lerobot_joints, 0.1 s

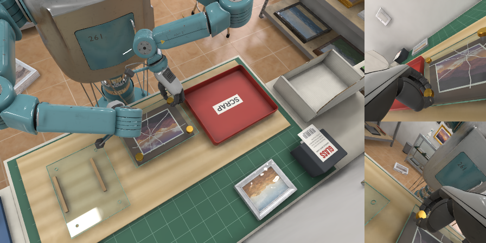R joints 100 20 -105 86 128 -91 -116, 399 -95 67, -1 1 -100, -100 7 1, 17, tips 14 30 124, 23 62 125, 7 62 126. L joints 103 21 -109 131 58 -101 138, 397 95 65, -1 -1 -100, -89 -45 1, 17, tips 14 -30 124, 24 -62 125, 6 -62 125. Torso joints 287. Base. Camera 770 -130 768, -35 28 -89, 51 86 6
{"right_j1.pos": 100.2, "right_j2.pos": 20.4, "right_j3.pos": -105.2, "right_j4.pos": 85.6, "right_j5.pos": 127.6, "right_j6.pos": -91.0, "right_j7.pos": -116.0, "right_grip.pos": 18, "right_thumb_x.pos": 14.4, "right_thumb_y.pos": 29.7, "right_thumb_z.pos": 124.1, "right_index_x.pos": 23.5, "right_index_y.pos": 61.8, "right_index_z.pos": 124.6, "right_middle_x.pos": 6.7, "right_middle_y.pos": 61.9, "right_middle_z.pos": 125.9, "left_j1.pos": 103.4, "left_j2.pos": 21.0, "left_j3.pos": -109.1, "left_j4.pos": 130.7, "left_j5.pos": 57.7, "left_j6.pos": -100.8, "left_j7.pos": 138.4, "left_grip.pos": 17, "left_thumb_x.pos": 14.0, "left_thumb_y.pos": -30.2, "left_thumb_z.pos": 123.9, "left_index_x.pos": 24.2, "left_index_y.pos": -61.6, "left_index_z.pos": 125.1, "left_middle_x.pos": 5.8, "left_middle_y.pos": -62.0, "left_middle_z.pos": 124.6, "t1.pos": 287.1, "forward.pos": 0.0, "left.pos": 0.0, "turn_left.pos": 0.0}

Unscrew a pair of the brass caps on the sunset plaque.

{"right_j1.pos": 101.0, "right_j2.pos": 16.5, "right_j3.pos": -107.2, "right_j4.pos": 84.2, "right_j5.pos": 125.6, "right_j6.pos": -95.3, "right_j7.pos": -125.0, "right_grip.pos": 2, "right_thumb_x.pos": 15.4, "right_thumb_y.pos": 44.9, "right_thumb_z.pos": 119.8, "right_index_x.pos": 22.6, "right_index_y.pos": 57.3, "right_index_z.pos": 123.0, "right_middle_x.pos": 6.1, "right_middle_y.pos": 53.7, "right_middle_z.pos": 122.3, "left_j1.pos": 105.0, "left_j2.pos": 15.3, "left_j3.pos": -110.4, "left_j4.pos": 125.3, "left_j5.pos": 66.2, "left_j6.pos": -103.7, "left_j7.pos": 150.2, "left_grip.pos": 2, "left_thumb_x.pos": 17.2, "left_thumb_y.pos": -45.6, "left_thumb_z.pos": 119.3, "left_index_x.pos": 22.9, "left_index_y.pos": -56.0, "left_index_z.pos": 123.3, "left_middle_x.pos": 5.9, "left_middle_y.pos": -55.3, "left_middle_z.pos": 122.3, "t1.pos": 289.1, "forward.pos": -0.2, "left.pos": 0.1, "turn_left.pos": 0.0}
